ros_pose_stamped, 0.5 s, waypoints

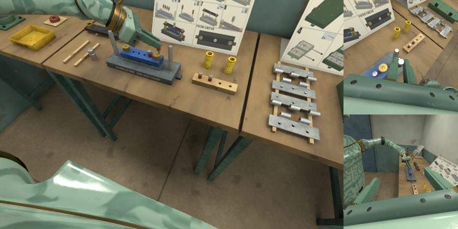R 453 -259 1231, 2 100 -9, 95 1 30, 110. L 572 259 1016, 44 -63 -64, -82 -58 0, 13. Base. Camera 142 27 1332, 51 21 -84, 38 -92 0
right_pose: {position: {x: 0.4528, y: -0.2590, z: 1.2307}, orientation: {x: -0.442, y: -0.593, z: -0.547, w: 0.393}}
right_gripper: {position: 0.1100}
left_pose: {position: {x: 0.5723, y: 0.2591, z: 1.0156}, orientation: {x: 0.804, y: -0.416, z: 0.377, w: 0.195}}
left_gripper: {position: 0.0134}
base: {forward: 0.0000, left: 0.0000, turn_left: 0.000}

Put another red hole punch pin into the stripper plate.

right_pose: {position: {x: 0.4527, y: -0.2590, z: 1.2310}, orientation: {x: -0.442, y: -0.593, z: -0.547, w: 0.393}}
left_pose: {position: {x: 0.6070, y: 0.3390, z: 0.9891}, orientation: {x: 0.822, y: -0.383, z: 0.381, w: 0.179}}
left_gripper: {position: 0.0076}
base: {forward: -0.0001, left: -0.0001, turn_left: 0.000}
